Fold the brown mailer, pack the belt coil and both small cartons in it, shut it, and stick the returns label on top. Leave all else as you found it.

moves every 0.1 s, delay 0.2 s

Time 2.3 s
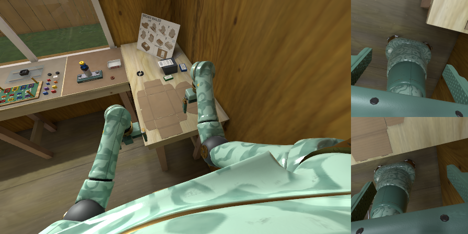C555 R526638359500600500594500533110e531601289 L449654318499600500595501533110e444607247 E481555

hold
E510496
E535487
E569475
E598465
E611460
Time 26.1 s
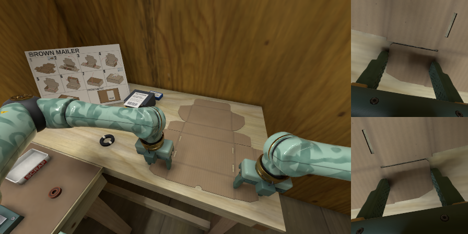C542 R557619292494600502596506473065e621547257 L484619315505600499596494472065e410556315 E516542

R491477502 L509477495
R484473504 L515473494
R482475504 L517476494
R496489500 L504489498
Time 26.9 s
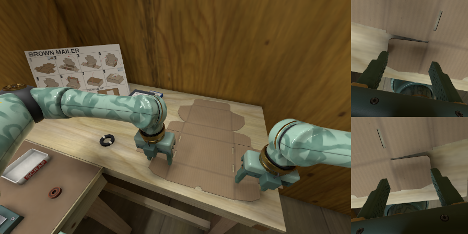C542 R557612292493600502596507473064e622542256 L484612315506600498596493473064e409552315 E516542

R489500503 L511500497
R482485505 L516485495
R479478505501500501500 L520479493500500499500e517491509
R471478507502500506500 L528479490498500494500e516496507
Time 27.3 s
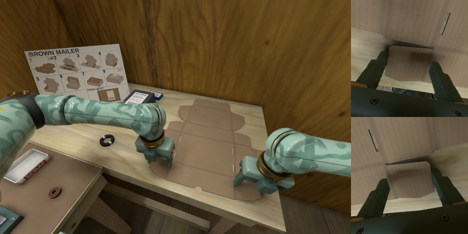C542 R555614293494600502596506473067e620543258 L486614315506600498596494473066e411553316 E516542

R466484509502500510500 L533484489497500490500e513502505
R467489510503500512500 L533489490496500488500e510508502
R468497508504500513500 L532496490496501487500
R474509506504500513500 L526508492497500487500
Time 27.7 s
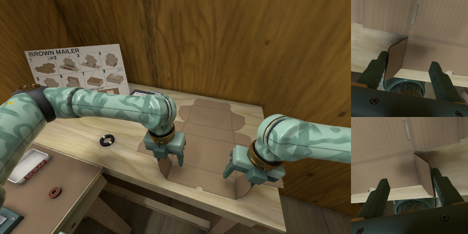C542 R541607297482598506594519473064e616541263 L500607310518598494595481473064e418552318 E516542

R482518505503500511500 L518517494497500488500
R490521503502500508500 L510521497498500492500
R494520501502500505500 L505520498499500496500
R498515500 L503515499499500498500
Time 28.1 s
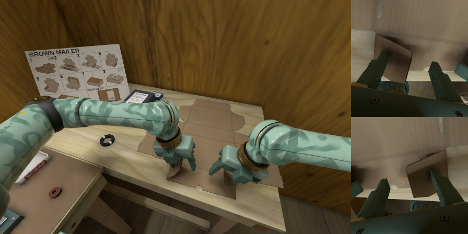C542 R535612299469595509591532474064e616550263 L506613308531595491591468474064e418561316 E516542

R501507499500500500500 L499507500500500500500
R510490498499500496500 L490489503501500504500
R522473497497500492500 L480473509502500509500
R534469503497500488500 L473469520504500512500
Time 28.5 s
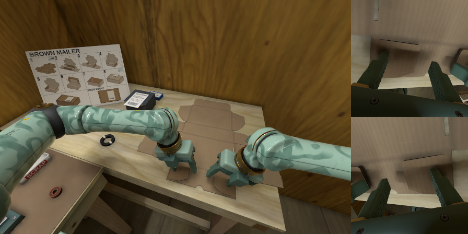C542 R535614299470595509591532474064e616551262 L506614309530595491591469474064e417562316 E516542

R543478509496500486500 L468479531504500514500
R549492516496500487500 L467492540503500513500
R551500520496500489500 L468500544503500510500
R551505518498500493500 L467505542502500507500
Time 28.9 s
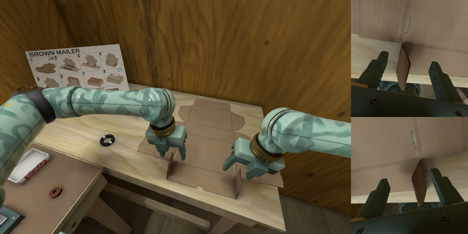C542 R554606303488599504595513473064e619540260 L492606323512599496595488473064e415550318 E516542

R551506514499500496500 L465506538
R551507510 L464507537
R550510509 L464510535
R543519506 L467519528
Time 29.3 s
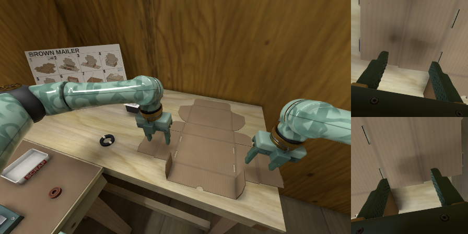C542 R573608309492600503596508473064e623541254 L479608337508600497596492473064e407550315 E516542

R534525502 L473526520
R519519500 L484519510
R506507500 L494506503
hold
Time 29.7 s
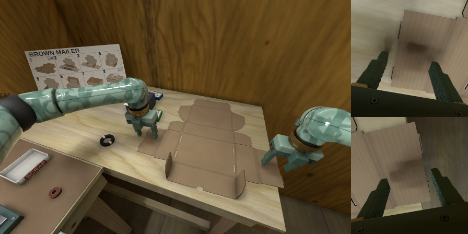C542 R587617310492600503596508473064e626546248 L468617346507600497596492472064e402554311 E516542

hold
hold
hold
hold
L501499499
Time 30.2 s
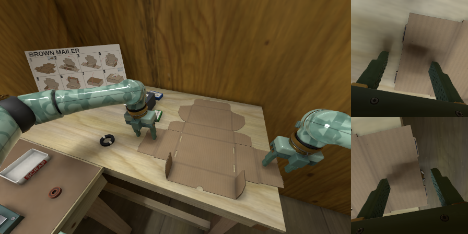C542 R587617311493600503596508473064e626546248 L468617346507600498596492473064e402554311 E516542

hold
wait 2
R498505502 L504506497500499500500
R496510504500499500500 L508511495
R494509504 L510509495
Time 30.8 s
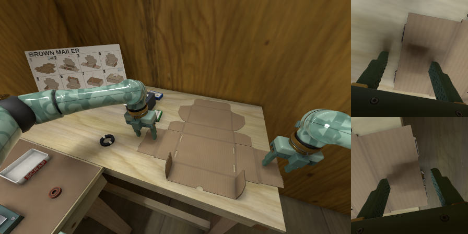C542 R587617311493600503596508473064e626547249 L469617346507600498596492473064e403555311 E516542

R493503503 L508503497
R493500502500500500500 L509502497
R494499502 L509501497500500499500
R497498501 L507499497
